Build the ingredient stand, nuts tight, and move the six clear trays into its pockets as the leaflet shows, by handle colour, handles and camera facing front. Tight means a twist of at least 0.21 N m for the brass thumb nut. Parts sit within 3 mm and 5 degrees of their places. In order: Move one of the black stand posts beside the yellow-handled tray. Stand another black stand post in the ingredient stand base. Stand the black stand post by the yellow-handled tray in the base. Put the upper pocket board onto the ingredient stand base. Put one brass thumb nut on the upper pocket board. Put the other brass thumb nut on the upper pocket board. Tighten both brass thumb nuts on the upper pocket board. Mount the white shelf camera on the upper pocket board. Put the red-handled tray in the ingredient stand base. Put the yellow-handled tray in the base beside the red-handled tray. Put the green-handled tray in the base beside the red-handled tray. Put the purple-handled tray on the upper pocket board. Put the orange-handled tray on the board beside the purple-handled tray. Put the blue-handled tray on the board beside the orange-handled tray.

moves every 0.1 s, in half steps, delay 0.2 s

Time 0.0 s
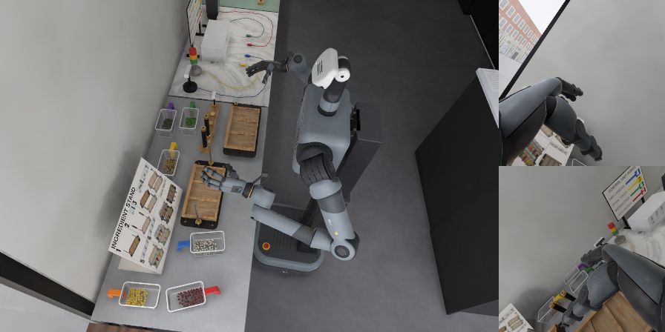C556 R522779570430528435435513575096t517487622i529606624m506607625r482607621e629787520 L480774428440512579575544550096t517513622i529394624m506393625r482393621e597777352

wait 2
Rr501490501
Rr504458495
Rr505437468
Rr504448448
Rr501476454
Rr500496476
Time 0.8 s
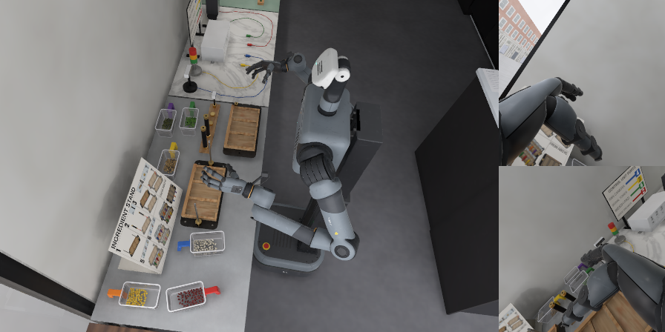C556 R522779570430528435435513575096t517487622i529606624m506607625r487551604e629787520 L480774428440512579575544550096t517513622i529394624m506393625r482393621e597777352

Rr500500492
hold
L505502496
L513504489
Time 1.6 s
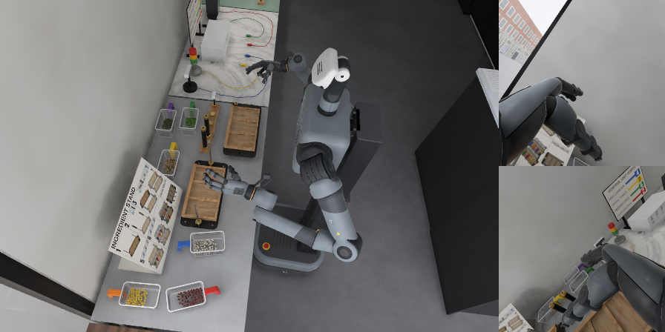C556 R521779570430528435435513575096t517487622i529606624m506607625r487540567e629787520 L485776425440512579574544550096t517513622i529394623m506393625r482393621e600768346

L574560464
L578560464
L582554466
L588548467500502500500e491450476
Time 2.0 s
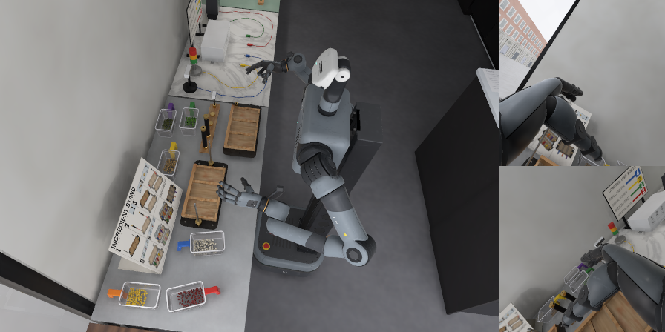C556 R522779570430528435435513575096t517487622i529606624m506607625r487540567e629787520 L499788416439512579574544551096t517513622i529394623m506393625r482393621e604755340

L592536467e467446465
L595524467e460446466
L596510469e457452471
L598496473e456452473
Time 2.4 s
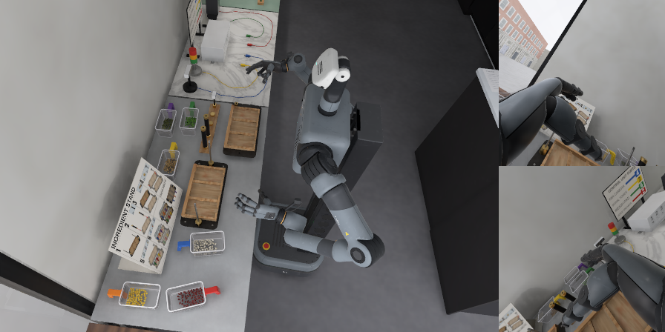C556 R522779570430528435435513575096t517487622i529606624m506607625r487540567e629787520 L519797409440512579575544550096t517513622i529394623m506393625r482393621e600742334

L597478475e448452475
L593464477502502501500e442452476
L574454480e442460481
L547448483e441464487
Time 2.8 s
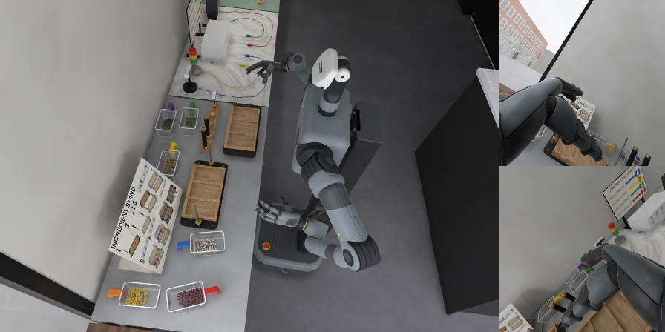C556 R522779570430528435435513575096t517487622i529606624m506607625r487540567e629787520 L540795403440513579575544550096t517513622i529394623m506393625r482393621e589731328

L511448488501500503500e433470489
L477452496e423472490
L443458500e417470496
L418464499e416464503
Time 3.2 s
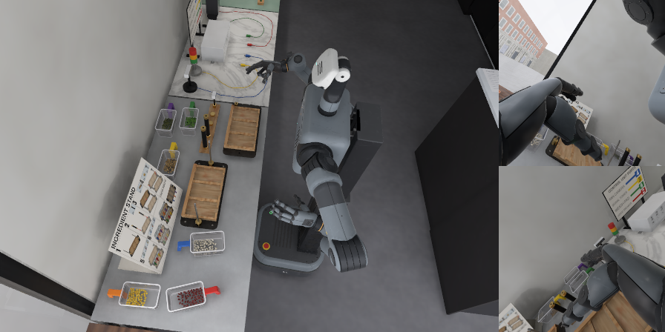C556 R522779570430528435435513575096t517487622i529606624m506607625r487540567e629787520 L548784399440513579575544550096t517513622i529394623m506393625r482393621e574724326

L404468498
L399474500
L409480499
L425484494
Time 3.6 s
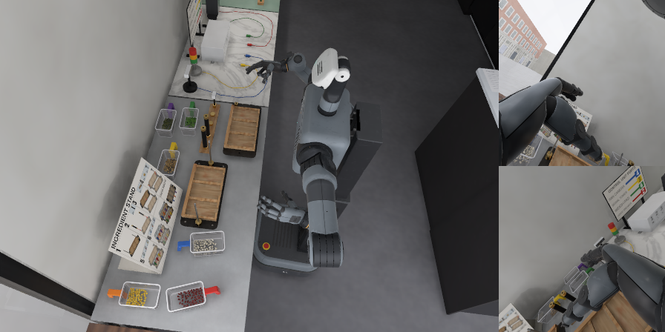C556 R521779570430528435435513575096t517487622i529606624m506607625r487540567e629787520 L530777399440512579575544550096t517513622i529394623m506393625r482393621e557715327

L450490490
L477494487
L493498489
L499500495
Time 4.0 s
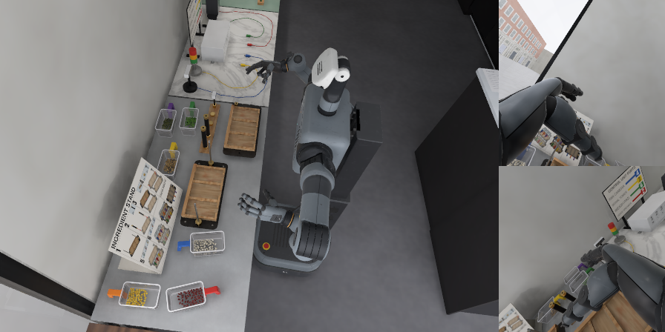C556 R521779570430528435435513575096t517487622i529606624m506607625r487540567e629787520 L516774398440512579575544550096t517513622i529394623m506393625r482393621e550708330

L501500498
hold
hold
R498498499
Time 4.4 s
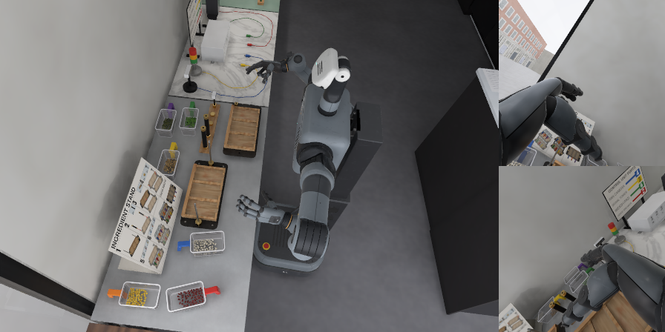C556 R522779570430528435435513575096t517487622i529606624m506607625r487540567e629787520 L515774396440512579575544550096t517513622i529394623m506393625r482393621e549708331

R492490498498500503500
R481478494494500510500e496502507
R467464488488500516500e493502512
R456450484484500521500e488504516
R449436480478502527500e484506521
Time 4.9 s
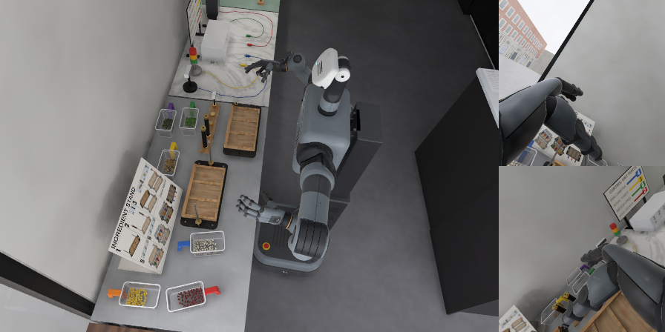C556 R519775569428522434435512575096t517487622i529606623m506607625r487540567e628787522 L516774396440512579574544550096t517513622i529394623m506393625r482393621e549708331

R444424477469500531500e482506524
R441414474461500533500e477506528
R441410474453498533500e473506531
R443410475444496533500e470506533
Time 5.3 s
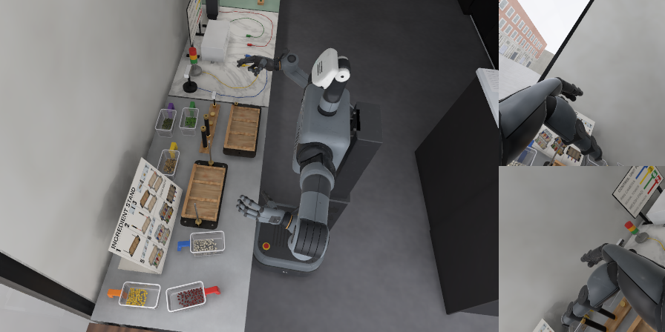C556 R507759564427494432432513572096t517487622i529606623m506607625r487540567e623788527 L515774396440512579574544550096t517513622i529394623m506393625r482393621e549708331

R444412477435496530500e468504537
R442424481424494524500e465504538
R439442482417490517500e461502540
R436464480411486507500e460498542
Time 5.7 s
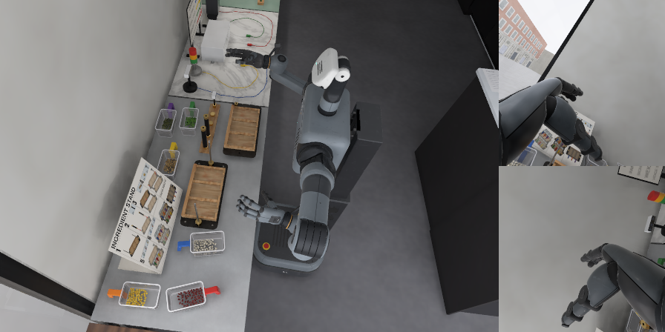C556 R493736559437444447424530558096t517487622i529606623m506607625r487540567e616789536 L515774396440512579574544550096t517513622i529394623m506393625r482393621e549708331

R429492476407484493500
R420522466402482481500
R417552453400480469500e451488546
R416582434399478454500e445482552
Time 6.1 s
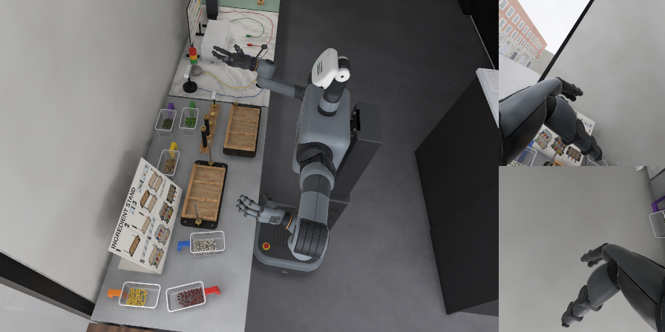C556 R477733555439422489421559517096t517487622i529606623m506607625r487540567e606788545 L515774396440512579574544550096t517513622i529394623m506393625r482393621e549708331

R421596421401478444500
R428592420402480442500e424466560
R439574426406484442500e417458561
R451558433411490442500e414450559
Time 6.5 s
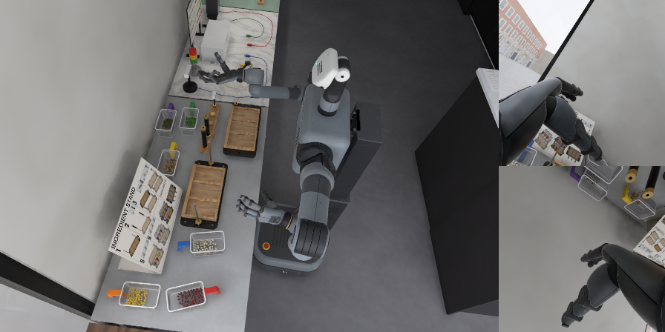C556 R461750542417450523445573461096t517487622i529606623m506607625r487540567e592784556 L515774396440512579574544550096t517513622i529394623m506393625r482393621e549708331

R466550435419498440500e417442554
R483544442427504438500e422436548
R496538450434510437500e432436539
R507530460441518439500e439440530
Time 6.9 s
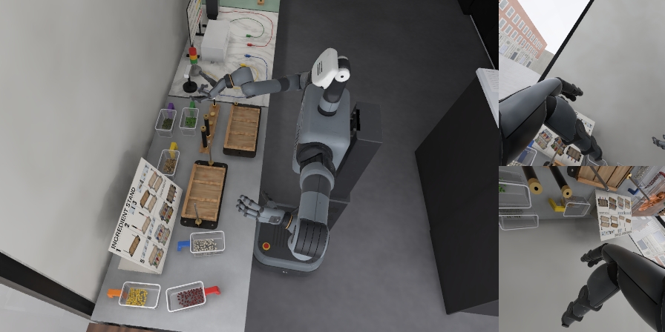C556 R451765527406508533475550417096t517487622i529606623m506607625r487540567e575774566 L515774397440512579574544550096t517513622i529394623m506393625r482393621e549708331

R511520472448524443500e449448521
R514512480453528450500e459456516
R512506486458530456500e466464511
R511500488463530460500e471470507
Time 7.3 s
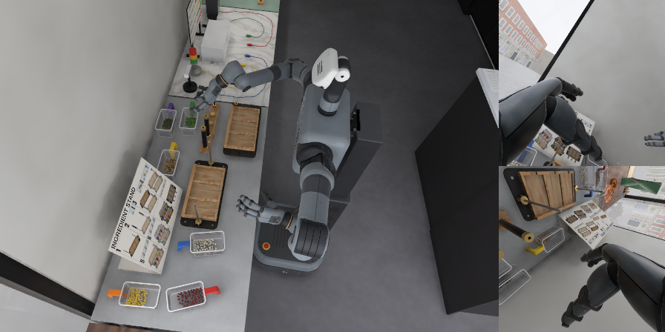C556 R454774519430565531474518405096t517487622i529606623m506607625r487540567e564763571 L515774396440512579574544550096t517513622i529394623m506393625r482393621e549708331

R511496488467528465500e476478502
R510494490471524470500e480480503
R509494492477520475500e483482502
R508494493482518478500e487490499
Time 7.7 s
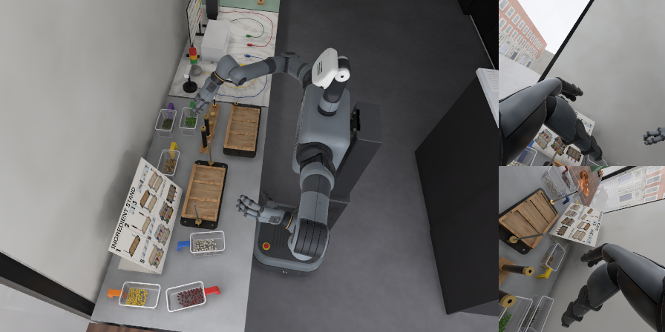C556 R457774516455586525459505409096t517487622i529606623m506607625r487540567e558757572 L515774396440512579574544550096t517513622i529394623m506393625r482393621e549708331

R506494494488514484500e489494499
R503496495492508491500e493492501
R501498498494504494500
hold
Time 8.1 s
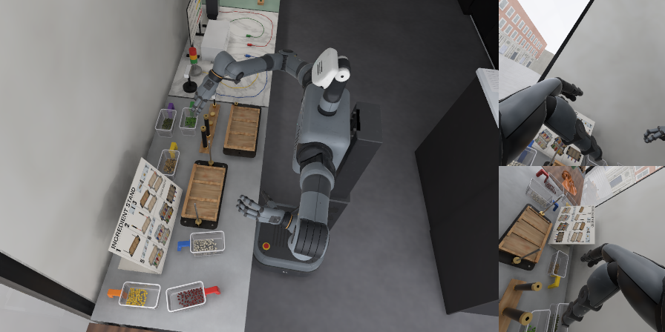C556 R459773514470594519449501414096t517487622i529606623m506607625r487540567e556755572 L515774396440512579574544550096t517513622i529394623m506393625r482393621e549708331

hold
Rt500501500
R501510498502500501500t500506502i499494501m500494500
R503524499t500511502i499489501m500488500
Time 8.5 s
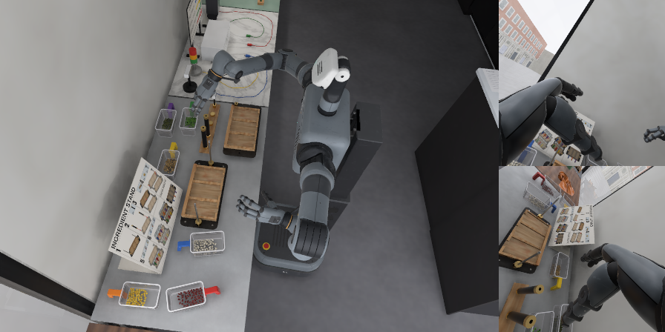C556 R459773514472595517448500415096t517487622i529606623m506607625r487540567e556755572 L515774396440512579574544550096t517513622i529394623m506393625r482393621e549708331

R502548501t500514501i499489501m500488500
R500570500t500511500i499488500m500488500
R500590500t500509499i499488500m500488500
R503600499t500511500i499489500m500488500
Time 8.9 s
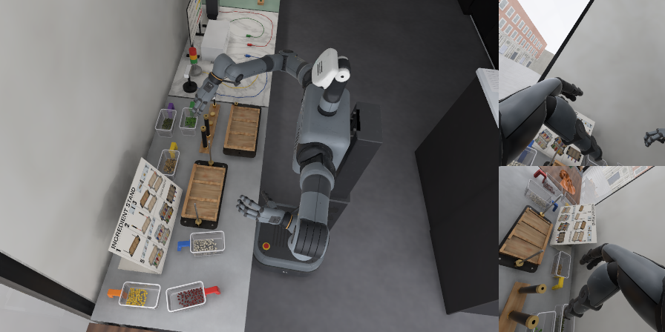C556 R460781514472594518448500415079t517500624i528594625m506595625r487540567e558758571 L515774396440512579574544550096t517513622i529394623m506393625r482393621e549708331

R503594499t500507500i500499500m500498500
R500580500t501521499i499493500m500492499r500500498
R497556501t500503500i500497500m500497500r500501500
R497534501t500509499i499493499m500492499r500500499
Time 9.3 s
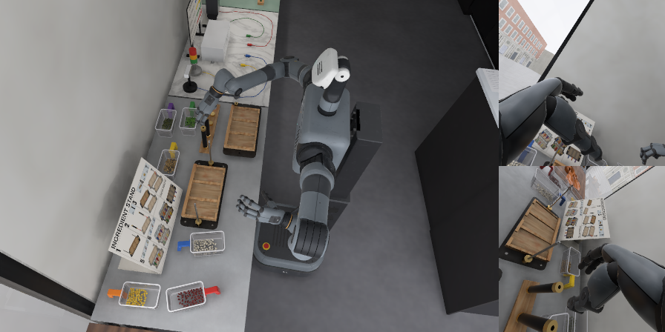C556 R460803514472594518448500415054t517513624i527584625m506584624r487540566e562766569 L515774396440512579575544550096t517513622i529394623m506393625r482393621e549708331

R499516502t499493500i500501500m500500501r500500501
Ri500501500m500501500
hold
hold
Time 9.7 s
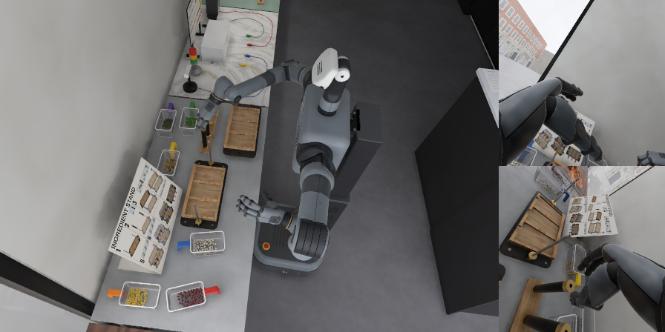C556 R459808514472594518448500415049t517515623i527580625m506580625r487540566e563767568 L515774396440512579575544550096t517513622i529394623m506393625r482393621e549708331

R500508500
R497518501
R495532501
R494542503
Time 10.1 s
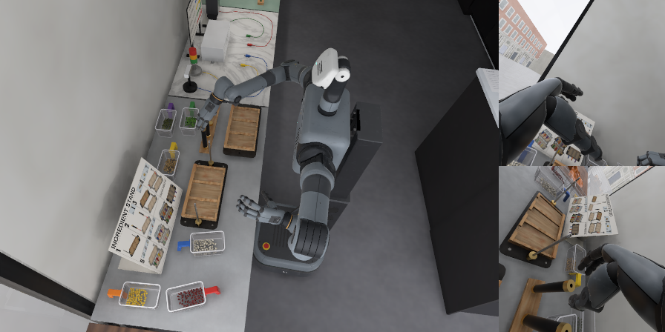C556 R459809514472594518448500415051t517513623i527581625m506581624r487540567e563768568 L515774396440512579574544550096t517513622i529394623m506393625r482393621e549708331

R494546503
R494544503
R496534502
R497522501
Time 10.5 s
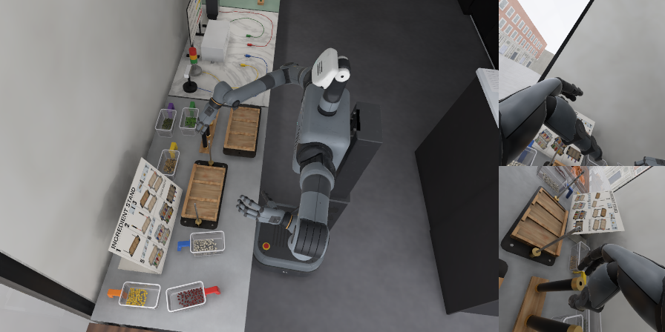C556 R458819515472594518448501415052t517513623i527581625m506581624r487540567e563771565 L515774396440512579574544550096t517513622i529394623m506393625r482393621e549708331

R499510502
hold
hold
R500500500
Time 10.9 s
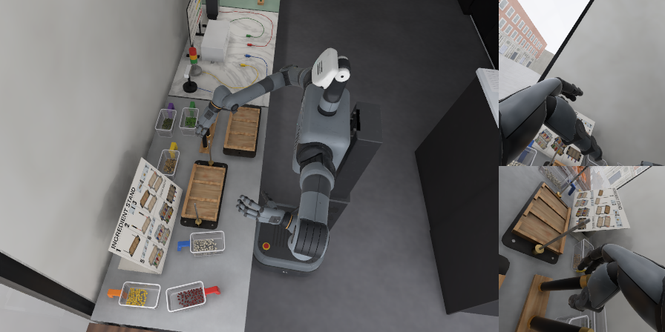C556 R457823515472594518448500415052t517513623i527581625m506581624r487540567e563772565 L515774396440512579575544550096t517513622i529394623m506393625r482393621e549708331

Rt500503500i500497500m500498500
Rt500506500i500495500m500495500
hold
Rt500504500i500495500m500495500
Rt500504500i500495500m500496500
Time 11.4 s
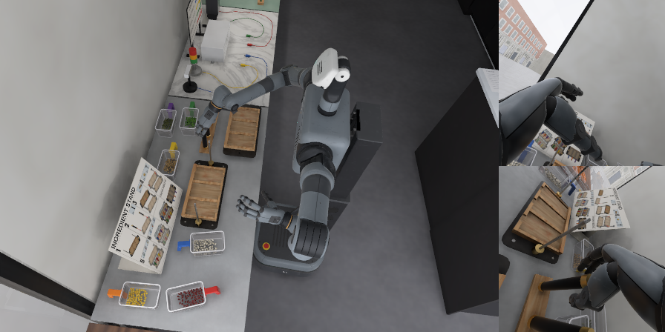C556 R457823515472594518448500415043t517517623i526577625m506577624r487540567e563772565 L515774396440512579574544550096t517513622i529394623m506393625r482393621e549708331

Ri500495500m500496500
Rt500504500i500495500m500496500
Rt500504500i500495500m500496500
Rt500504500i500495500m500496500
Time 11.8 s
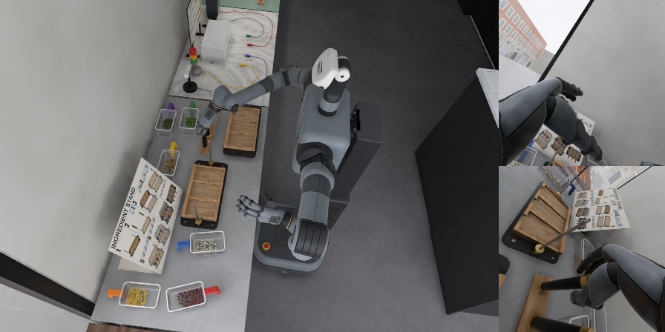C556 R457823515472594518448500415034t517521623i526571625m506572624r487540567e563772565 L515774396440512579574544550096t517513622i529394623m506393625r482393621e549708331

Rt500504500i500495500m500496500
Rt500504500i500495500m500496500
Rt500504500i499495500m500496500
Rt500504500i499494500m500496500
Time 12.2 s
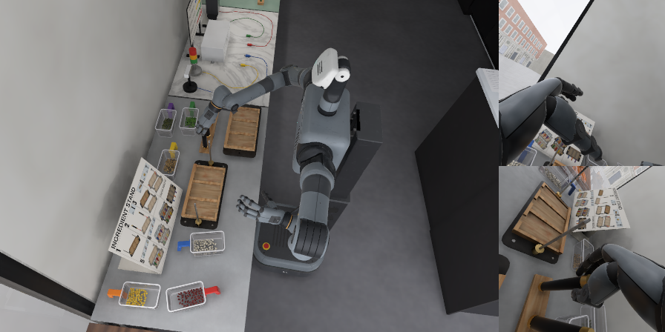C556 R457823515472594518448500415023t517526624i525564625m506566624r487540567e563772565 L515774396440512579574544550096t517513622i529394623m506393625r482393621e549708331

Rt500499500i500499500m500496500
Rt500501500i500498499m500501500
Rt501509498i500495498m500498499r500500499
Rt502518496i499492498m500495498r500500497
Rt502520494i499490497m500492497
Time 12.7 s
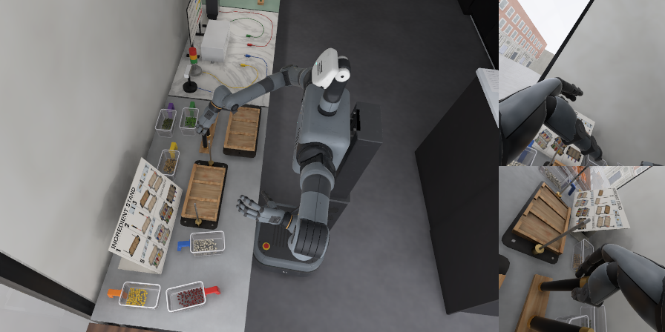C556 R457823515472594518448500415021t516526624i525562625m506564624r487540567e563772565 L515774396440512579574544550096t517513622i529394623m506393625r482393621e549708331

Rm500492497r500500497
Ri499488496m500490496r500500497
Rt501513496i499490497m500492497r500500497
Rr500500497
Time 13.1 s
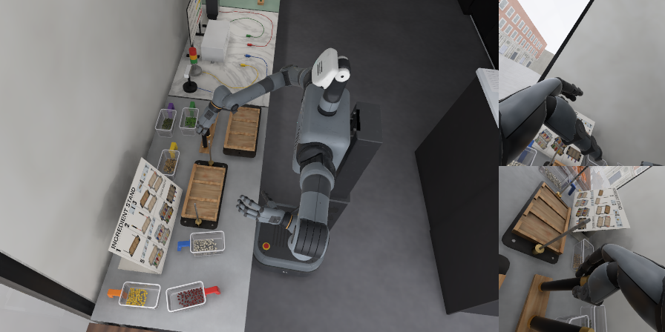C556 R457823515472594518448500415017t517530623i525562625m506564624r487540563e563772565 L515774396440512579574544550096t517513622i529394623m506393625r482393621e549708331

Rr500500497
R500498500t501515496
R500488500i499492498r500501498
R500472500
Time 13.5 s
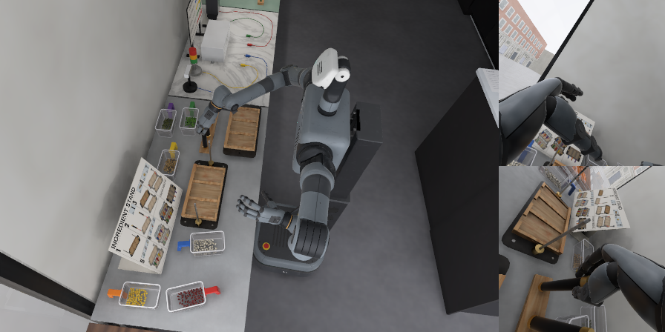C556 R457823515472594518448500415017t517529623i525561625m506564624r487540559e563772565 L515774396440512579574544550096t517513622i529394623m506393625r482393621e549708331

R500446500t502516495i499491497r500501498
R501426498r500501499
R499420497t502518495i499490497m500492497r500501499
R499426490500498500500t502520494i499489496m500491496r500501499
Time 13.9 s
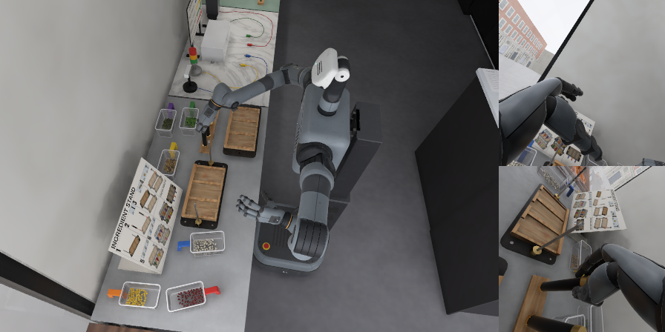C556 R457812515471594518448500415017t517529623i525561625m506564624r487541557e562768567 L515774396440512579575544550096t517513622i529394623m506393625r482393621e549708331

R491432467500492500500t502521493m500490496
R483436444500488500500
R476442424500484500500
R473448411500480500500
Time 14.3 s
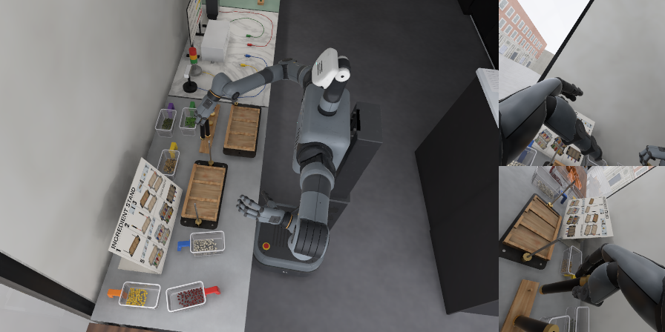C556 R456799511471594517451500413017t516529623i525561625m506564624r486542556e555764567 L516774397440512579574544550096t517513622i529394623m506393625r482393621e549708331

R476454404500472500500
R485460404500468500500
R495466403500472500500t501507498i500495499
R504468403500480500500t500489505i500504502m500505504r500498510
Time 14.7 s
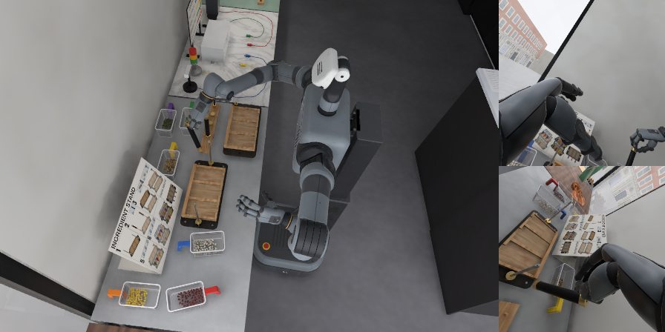C556 R451788491468594512468501405000t517543619i524554622m506555621r486542556e539762559 L515774396440512579574544550096t517513622i529394623m506393625r482393621e549708331

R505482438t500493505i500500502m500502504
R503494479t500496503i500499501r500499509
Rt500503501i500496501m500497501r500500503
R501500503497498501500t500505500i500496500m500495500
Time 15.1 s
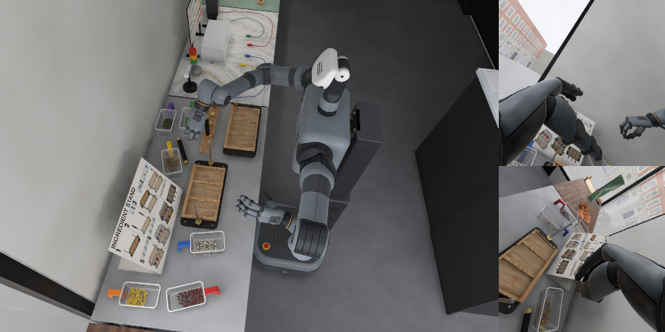C556 R451783474467594508479501402004t517537623i524555625m506557624r487540565e532761553 L515774396440512579574544550096t517513622i529394623m506393625r482393621e549708331

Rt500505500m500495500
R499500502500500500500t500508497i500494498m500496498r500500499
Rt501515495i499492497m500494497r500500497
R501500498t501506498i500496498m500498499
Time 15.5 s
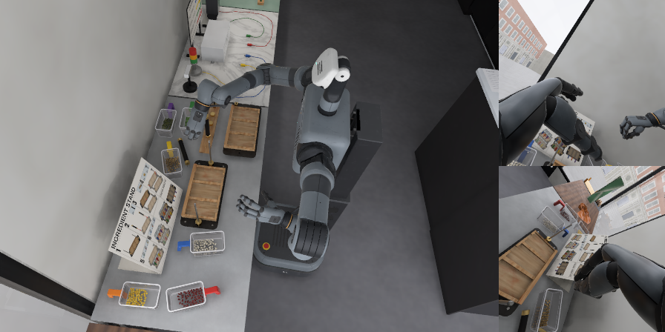C556 R451783475467594507480500402000t517540624i524552625m506552625r487540567e532761553 L515774397440512579574544550096t517513622i529394623m506393625r482393621e549708331

Rt501503499i500497499m500499500r500500497
R502502508t501499500i500501500m500504501r500500499
R504506518t500487501i501513501m500515502r500500501
R506512533500502500500t500475501i502526501m500521501r500500503
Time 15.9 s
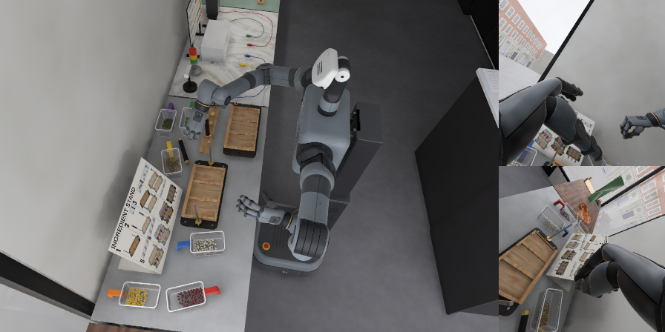C556 R451783474467594507480500402000t517542623i524553625m506551624r487540563e532761553 L515774396440512579575544550096t517513622i529394623m506393625r482393621e549708331

R511518554500506500500t500473500i502522500m500522500r500500503
R514522577500508500500i502517498m500517499
R517524592500510500500r500500501
R518526598500512500500
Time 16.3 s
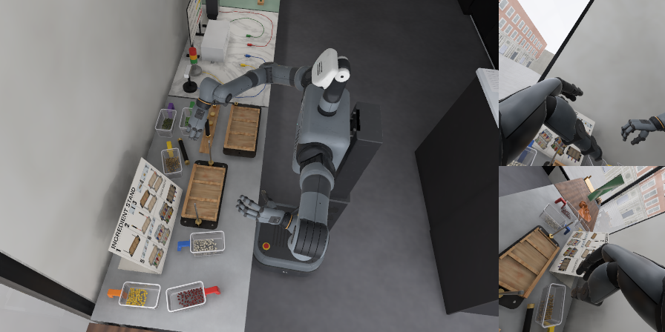C556 R453786484467594508477500403040t517518624i526575626m506574625r487540566e540762560 L515774396440512579575544550096t517513622i529394623m506393625r482393621e549708331

R518526598500514500500i500501500
R516526597500518500500
R517528595500520500500
R520532594500520500500
